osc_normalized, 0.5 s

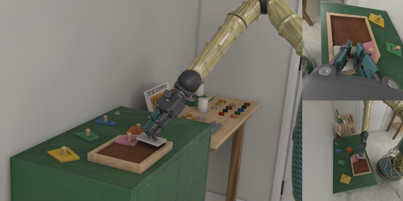R 679 -77 976, 36 64 -68, 88 -47 4, 15. Base. Camera 163 1401 1512, 32 -91 -26, -94 -35 6

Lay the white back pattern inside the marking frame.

[0.003, -0.001, -0.039, 0.004, 0.014, 0.000, 1.00, 0.000, 0.000, 0.000]
